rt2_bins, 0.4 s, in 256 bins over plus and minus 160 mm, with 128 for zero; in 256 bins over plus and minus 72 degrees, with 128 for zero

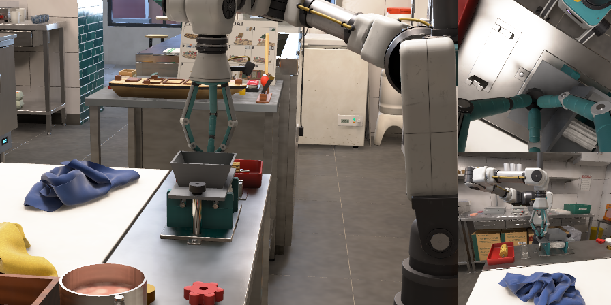R 446 -30 961, 1 1 -100, -14 99 1, 8, tips 0 -11 199, 7 6 199, -9 5 199. Base. Camera 83 1391 1309, 22 -95 -23, -97 -23 2

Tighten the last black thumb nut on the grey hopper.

0 128 128 129 129 128 127 222 128 128 128 130 128 128 127 128 128 128 128 128
